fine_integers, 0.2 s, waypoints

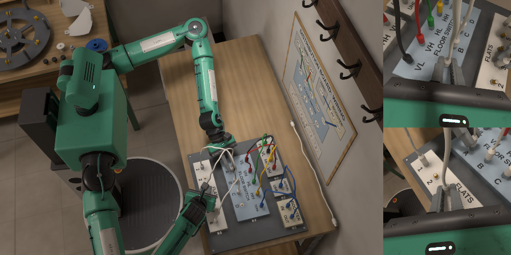R 437 -216 46, 27 70 -66, 93 -37 0, 13. L 543 -134 51, 30 -69 -66, -92 -40 0, 13. Base. Camera 464 -792 1542, -4 50 -87, 99 -7 -9
43744,-21598,4637,-20648,-14066,-9380,1326,54253,-13362,5104,20984,-13752,9547,1324,0,0,0

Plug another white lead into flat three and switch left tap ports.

43781,-21600,4419,-20729,-14026,-9389,0,54261,-13338,4903,21061,-13776,9463,30,-1,20,0
